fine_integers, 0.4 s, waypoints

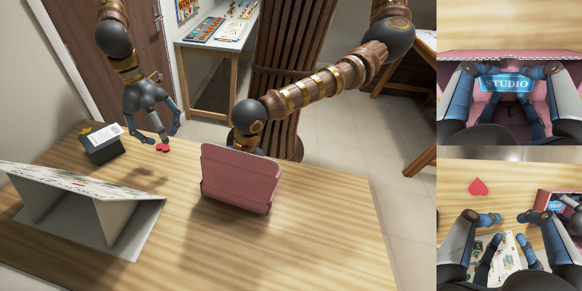R 746 -363 949, 10 29 -95, 70 65 28, 53, tips 0 -37 179, 36 0 178, 0 36 179, -36 0 179. L 777 -93 820, 0 0 -100, -64 77 0, 67, tips 0 44 178, 43 3 177, -3 -43 177, -44 -4 178. Base. Camera 1153 -66 1396, -66 -18 -73, -26 96 0
74645,-36328,94942,-12036,-28415,-4890,5345,0,-3670,17897,3599,6,17833,15,3635,17896,-3635,-10,17876,77747,-9318,82009,-10710,29531,72,6662,0,4357,17783,4312,263,17735,-315,-4266,17741,-4359,-388,17771,0,0,0

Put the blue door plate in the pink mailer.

69339,-41351,91722,-13189,-28474,-804,7549,0,-4791,17895,4732,6,17937,16,4774,17902,-4769,-9,17880,77692,-9319,81923,-10699,29528,109,7329,0,4717,17796,4680,198,17743,-303,-4645,17746,-4728,-368,17780,17,8,2
